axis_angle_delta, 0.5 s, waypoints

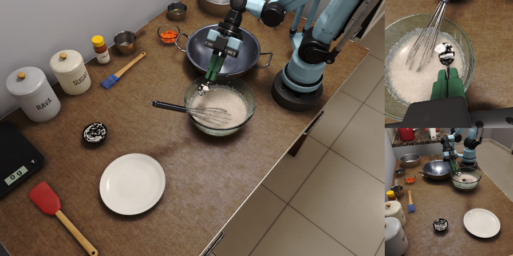R 288 18 123, 38 59 -71, 86 -50 5, 5. Camera 378 646 805, -3 -55 -84, -100 5 0

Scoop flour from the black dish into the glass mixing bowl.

position: -0.2 0.9 1.7; rotation: -0.97 -0.26 0.00 30.7; gripper: 0.0
